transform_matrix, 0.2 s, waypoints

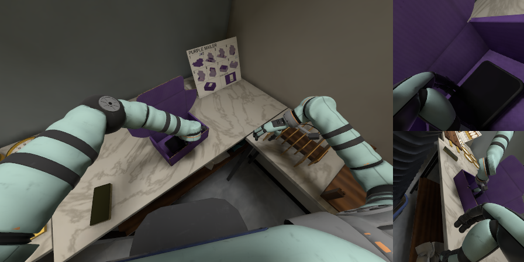R 364 -357 141, 0 1 -100, 25 97 1, 44, tips 13 11 105, 18 68 105, 4 68 105. L 500 -4 28, 1 1 -100, -83 -55 -1, 74, tips 13 5 105, 18 -82 105, 3 -83 105. Base. Head -9 49. Camera 108 -16 614, 58 -11 -81, -16 -99 1
right matrix: -0.968 0.251 0.001 0.364 0.251 0.968 0.005 -0.357 0.001 0.005 -1.000 0.141; gripper: 0.044; thumb: 0.013 0.011 0.105; index: 0.018 0.068 0.105; middle: 0.004 0.068 0.105
left matrix: 0.555 -0.832 0.007 0.500 -0.832 -0.555 0.010 -0.004 -0.004 -0.011 -1.000 0.028; gripper: 0.074; thumb: 0.013 0.005 0.105; index: 0.018 -0.082 0.105; middle: 0.003 -0.083 0.105
base: 0.000 0.000 0.000
head: -0.165 0.860

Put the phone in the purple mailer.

right matrix: -0.968 0.251 0.001 0.364 0.251 0.968 0.006 -0.357 0.001 0.006 -1.000 0.141; index: 0.017 0.068 0.105
left matrix: 0.554 -0.833 0.011 0.499 -0.833 -0.554 0.006 -0.004 0.001 -0.013 -1.000 0.019; gripper: 0.059; thumb: 0.015 -0.033 0.104; index: 0.017 -0.056 0.105; middle: 0.004 -0.070 0.105
